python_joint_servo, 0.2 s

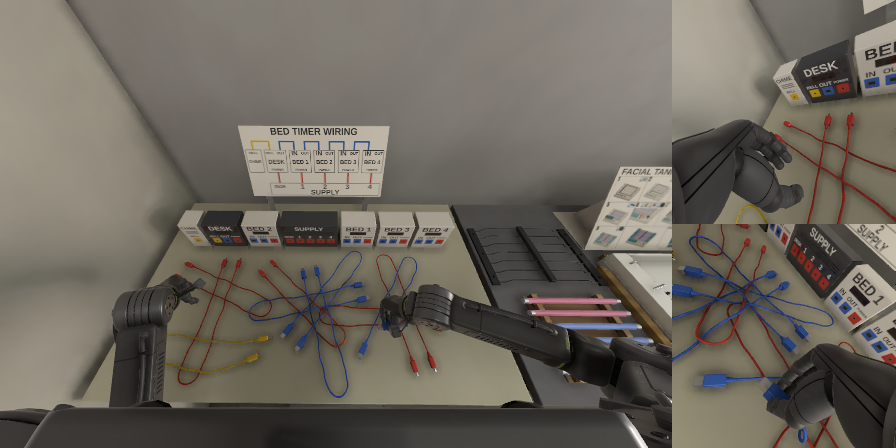R joints 22 55 -67 127 31 -64 51, 304 -140 70, -34 2 -94, 87 38 -31, 10, tips 15 29 104, 15 52 106, 4 51 105, -10 44 101, -23 46 92. L joints -20 12 22 130 4 -79 37, 361 380 131, 9 -10 -99, -71 -70 0, 26, tips 12 -20 104, 18 -59 105, 3 -59 105, -10 -60 102, -23 -61 92. Torso joints 840. Base. Head 0 50. Camera 128 0 706, 64 0 -77, 0 -100 0
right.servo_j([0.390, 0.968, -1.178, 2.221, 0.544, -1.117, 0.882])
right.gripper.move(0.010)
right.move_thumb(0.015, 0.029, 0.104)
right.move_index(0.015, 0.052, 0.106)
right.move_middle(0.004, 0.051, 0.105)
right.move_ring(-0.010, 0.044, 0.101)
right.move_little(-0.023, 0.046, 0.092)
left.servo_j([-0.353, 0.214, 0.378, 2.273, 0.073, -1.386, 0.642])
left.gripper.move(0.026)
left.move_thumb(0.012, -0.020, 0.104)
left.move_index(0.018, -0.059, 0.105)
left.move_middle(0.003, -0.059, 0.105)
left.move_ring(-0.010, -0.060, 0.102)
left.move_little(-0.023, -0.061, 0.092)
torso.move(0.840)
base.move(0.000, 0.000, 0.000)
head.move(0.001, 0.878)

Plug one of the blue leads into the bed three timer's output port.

right.servo_j([0.442, 0.881, -1.073, 2.075, 0.648, -1.291, 1.172])
right.gripper.move(0.000)
right.move_thumb(0.016, 0.056, 0.091)
right.move_index(0.016, 0.033, 0.098)
right.move_middle(0.004, 0.044, 0.102)
right.move_ring(-0.010, 0.042, 0.101)
right.move_little(-0.023, 0.047, 0.092)
left.servo_j([-0.352, 0.214, 0.378, 2.274, 0.073, -1.387, 0.642])
left.gripper.move(0.027)
left.move_thumb(0.013, -0.019, 0.104)
left.move_little(-0.023, -0.062, 0.092)
head.move(0.000, 0.878)
